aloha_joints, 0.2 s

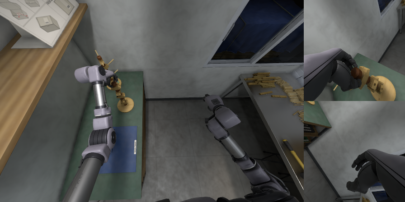R joints -20 40 130 0 -65 20, 418 -435 350, 19 -39 -90, 98 6 18, 43, tips 15 18 124, 23 76 125, 5 76 125, -11 40 66, -27 38 59. L joints 48 -6 68 14 -83 -28, 693 162 381, 0 0 -100, -83 55 0, 34, tips 14 -22 124, 23 -72 126, 5 -70 124, -12 -42 56, -28 -40 51. Torso joints 722. Base. Camera 221 -13 964, 43 -9 -90, -21 -98 0
[0.829, -0.102, 1.195, 0.245, -1.457, -0.486, 0.36, 0.014, -0.022, 0.124, 0.023, -0.072, 0.126, 0.005, -0.070, 0.124, -0.012, -0.042, 0.056, -0.028, -0.040, 0.051, -0.347, 0.704, 2.269, 0.006, -1.137, 0.354, 0.45, 0.015, 0.018, 0.124, 0.023, 0.076, 0.125, 0.005, 0.076, 0.125, -0.011, 0.040, 0.066, -0.027, 0.038, 0.059, 0.722, 0.000, 0.000, 0.000]

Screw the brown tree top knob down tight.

[0.783, -0.160, 1.245, 0.043, -1.404, -0.249, 0.35, 0.014, -0.023, 0.124, 0.023, -0.071, 0.126, 0.005, -0.070, 0.124, -0.012, -0.042, 0.061, -0.028, -0.039, 0.055, -0.351, 0.710, 2.269, 0.006, -1.135, 0.360, 0.45, 0.015, 0.018, 0.124, 0.023, 0.076, 0.125, 0.005, 0.076, 0.125, -0.011, 0.041, 0.065, -0.027, 0.038, 0.059, 0.722, 0.000, 0.000, 0.000]
